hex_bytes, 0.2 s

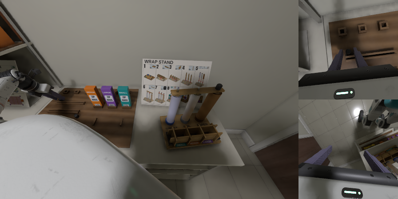R 474 214 -75, 0 100 0, -83 0 56, 128. L -635 490 502, 0 92 40, 100 1 -2, 42. Base. Head 34 45. Camera 525, 0 71 71, 100 0 0

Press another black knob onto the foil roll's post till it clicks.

8008008008008008000007DE7F78477DD819810FC6800800800800800
